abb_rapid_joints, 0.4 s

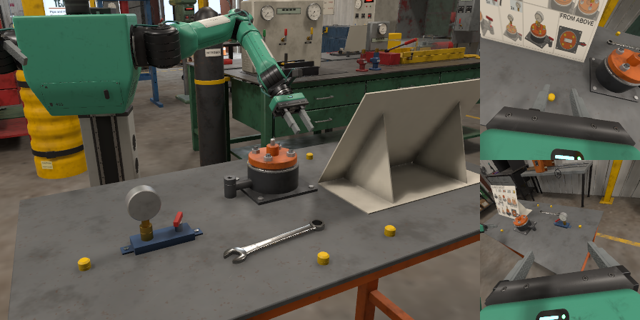R joints 67 48 -39 141 -103 72 33, 445 -82 336, 47 71 -53, 82 -58 -4, 110. L joints 79 141 -108 129 -138 18 45, 250 667 96, 71 32 -62, 41 -91 0, 42. Torso joints 656. Base. Camera 1394 374 426, -94 8 -35, 9 100 -2
T_ROB_R: MoveAbsJ [67.2,47.9,-39.1,140.8,-103.3,72.5,33.2], vmax, fine, tool0;
T_ROB_R: g_MoveTo 110.0;
T_ROB_L: MoveAbsJ [78.7,140.7,-108.4,129.2,-137.7,17.5,45.1], vmax, fine, tool0;
T_ROB_L: g_MoveTo 41.8;
Set_torso [655.7];
Set_base [0.0,0.0,0.0];

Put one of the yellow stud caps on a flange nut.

T_ROB_R: MoveAbsJ [67.2,47.8,-39.1,140.8,-103.4,72.5,33.2], vmax, fine, tool0;
T_ROB_L: MoveAbsJ [84.3,143.5,-113.6,128.3,-141.5,18.2,44.7], vmax, fine, tool0;
Set_base [0.1,0.0,0.0];
